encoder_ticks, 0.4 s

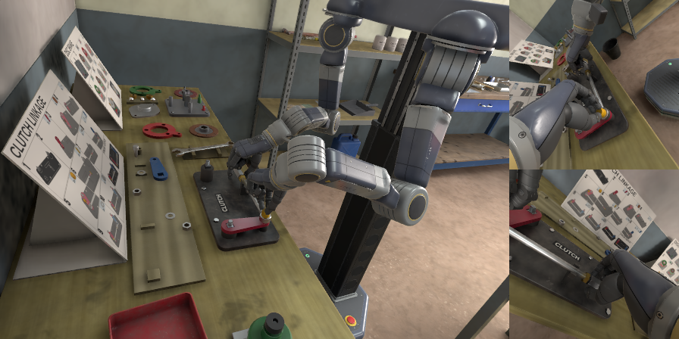R joints 44 -7 -82 102 -40 -60 43, 438 -16 32, 26 0 -97, 97 -1 26, 13, tips 15 27 124, 16 67 125, 7 44 74, -10 40 66, -21 39 60. L joints 42 30 -39 87 60 -105 -78, 435 181 74, 1 -4 -100, 1 100 -3, 3, tips 15 -38 124, 24 -56 125, 7 -56 125, -10 -40 66, -22 -40 59. Torso joints 660. Base. Camera 741 694 527, -38 -77 -51, -92 36 15
2554,1968,1116,3213,1591,1363,2533,13,15,27,124,16,67,125,7,44,74,-10,40,66,-21,39,60,2523,2390,1604,3043,2736,849,1166,3,15,-38,124,24,-56,125,7,-56,125,-10,-40,66,-22,-40,59,660,0,0,2048

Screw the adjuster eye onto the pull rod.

2447,1907,1235,3249,1554,1377,2507,13,15,27,124,15,66,125,7,44,74,-10,40,66,-21,39,60,2522,2386,1599,3027,2724,855,1158,11,15,-38,124,23,-55,126,8,-71,132,-10,-40,66,-21,-40,59,659,0,0,2048
